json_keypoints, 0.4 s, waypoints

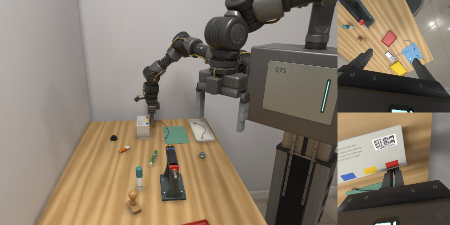R 49 -794 53, -9 -10 -99, -64 -75 14, 7. L 450 -72 387, 0 0 -100, 0 100 0, 110. Base. Camera 964 261 635, -66 -66 -36, -71 71 0
{"right": {"points": [60.5, -781.5, 172.0, 57.9, -783.7, 51.3, 40.4, -804.3, 55.1]}, "left": {"points": [450.5, -71.9, 507.0, 450.5, -7.1, 386.9, 450.5, -137.1, 387.1]}, "base": [0.0, 0.0, 0.000]}

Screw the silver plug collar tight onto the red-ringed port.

{"right": {"points": [21.4, -825.8, 165.8, 58.9, -782.2, 58.6, 34.8, -810.5, 45.9]}, "left": {"points": [451.4, -73.3, 506.6, 451.2, -8.3, 386.6, 451.3, -138.3, 386.6]}, "base": [0.1, -0.1, 0.000]}
